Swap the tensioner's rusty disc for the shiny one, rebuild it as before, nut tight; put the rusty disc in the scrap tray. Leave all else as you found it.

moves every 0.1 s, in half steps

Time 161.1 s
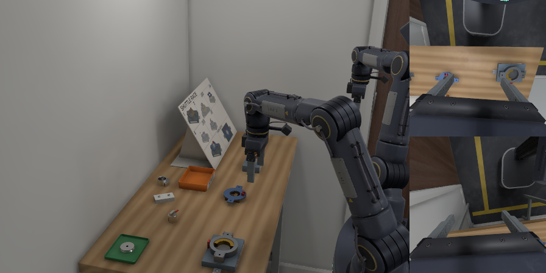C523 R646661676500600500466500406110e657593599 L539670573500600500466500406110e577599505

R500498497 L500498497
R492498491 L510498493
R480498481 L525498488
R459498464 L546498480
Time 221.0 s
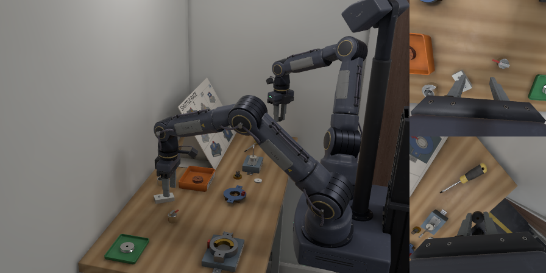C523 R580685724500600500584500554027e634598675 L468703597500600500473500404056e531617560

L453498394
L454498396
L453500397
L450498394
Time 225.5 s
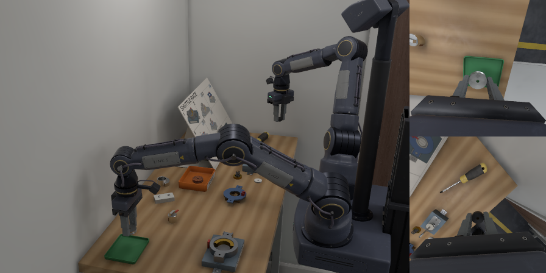C523 R580685723500600500584500554027e634598675 L444703546500600500473500404041e521628538

L571478587
L575484591
L574488590
L572488588
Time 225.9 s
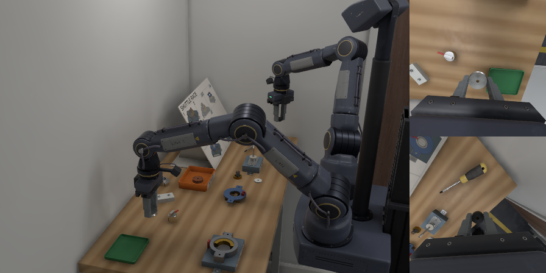C523 R580685723500600500584500554027e634598675 L459699565500600500473500404041e530616543

L572488588
L574488590
L573488593
L572488588
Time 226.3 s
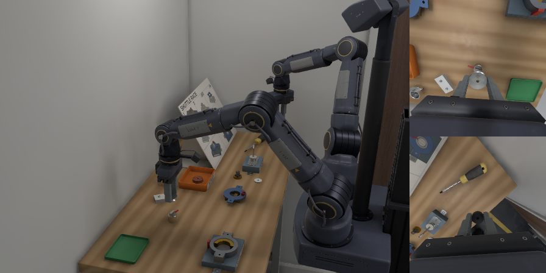C523 R580685723500600500584500554027e634598675 L473697583500600500473500404041e538609549

L574490590
L571488587
L572488588500500500500
L572488588
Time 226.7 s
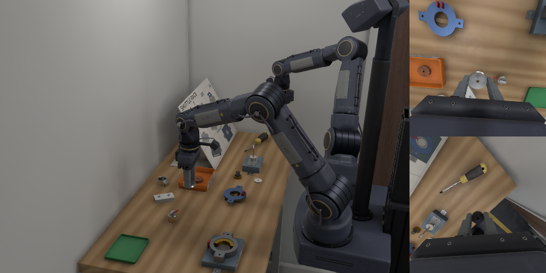C523 R580685723500600500584500554027e634598675 L488695602500600500473500404041e543605555

L572490588
L574488590
L571488587
L572488588
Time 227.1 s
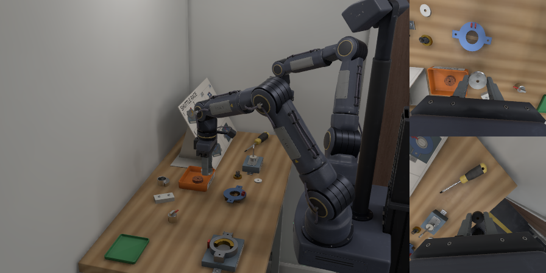C523 R580685724500600500584500554027e634598675 L503693621500600500474500404041e548604564

L572490588
L572490588
L572488588
L571488587
